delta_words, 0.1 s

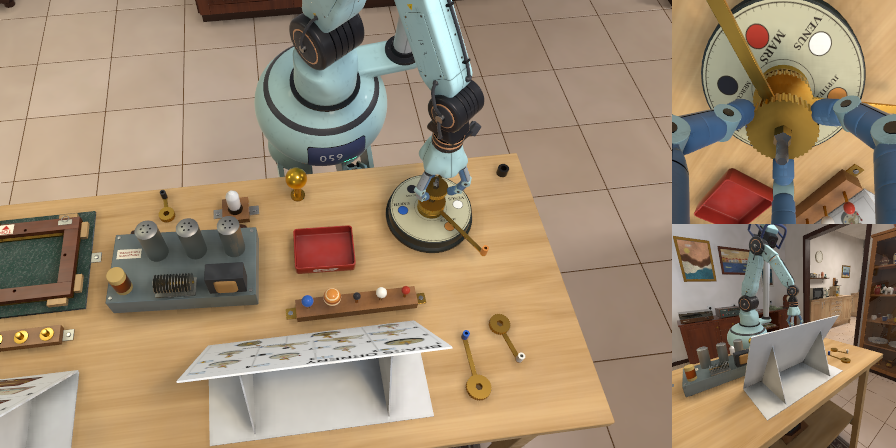R 209 1008 712, 1 100 1, 23 1 -97, 47, tips 0 -32 146, 27 15 146, -27 15 146. Base. Camera 1128, 0 85 52, 100 0 0

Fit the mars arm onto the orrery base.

R down 26 tipaway 0 close 15t500516494i481489492m519488492
